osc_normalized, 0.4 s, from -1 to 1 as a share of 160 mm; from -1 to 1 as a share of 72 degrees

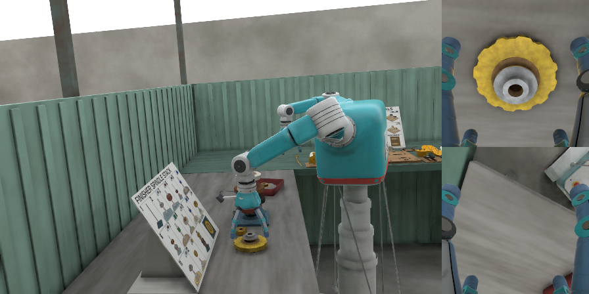R 394 -351 915, 1 0 -100, 1 100 0, 126, tips 0 -73 123, 73 0 123, 0 72 123, -72 0 123. L 260 579 842, 0 0 -100, 91 -41 0, 126, tips 0 73 123, 73 0 123, 0 -73 123, -73 0 123. Base. Camera -199 1695 1324, 43 -89 -17, -90 -42 -7

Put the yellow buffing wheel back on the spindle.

[0.000, 0.000, 0.000, 0.000, 0.000, 0.000, -1.00, 0.000, 0.000, 0.000, 0.000, 0.000, 0.000, 0.000, 0.000, 0.000, 0.000, 0.000, 0.000, 0.003, 0.000, -0.210, 0.000, 0.000, 0.000, -0.68, 0.000, -0.088, 0.002, -0.080, 0.000, 0.002, 0.000, 0.090, 0.007, 0.093, 0.000, 0.003, 0.000, 0.000, 0.000]
